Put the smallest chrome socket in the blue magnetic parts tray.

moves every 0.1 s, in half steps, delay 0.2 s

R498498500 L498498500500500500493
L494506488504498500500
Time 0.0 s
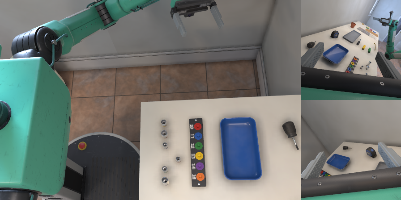C566 R510694224576514563560520423110e418765187 L517706389530507405408475469110e424756453

L489518468508496500482
L482530443514494503500
L477542425520492505488
L473548415522490505500
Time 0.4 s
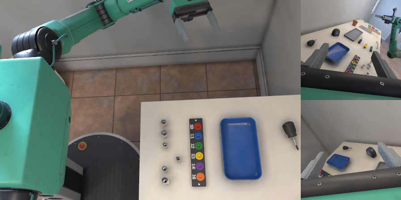C566 R510694224576514563560520423110e418765187 L516709384532511406409476466091e423756453

L471550415522490505489
L469552413524490505500e510492502
L469552415524490505491
L467552415522490503500
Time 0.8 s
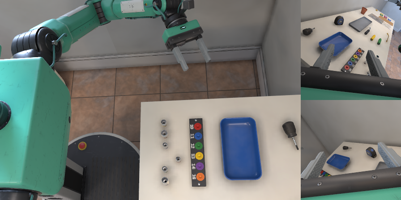C566 R510694224576514563560520423110e418765187 L510720365538528412413479456067e421753456

L465552417522490503492
R496498500 L463552419522490505500
L461552419522492505494e546540444
L459552420522492505500
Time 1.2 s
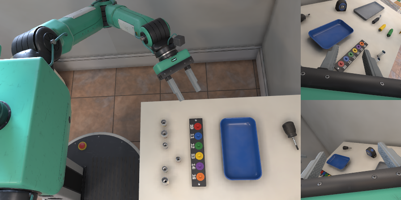C566 R510694224576514563560520423110e418765187 L503732346544543421417485446050e427754453

L457552422522490505495
L457552424520492503500
L459554428520492503497
L466558433518492503500
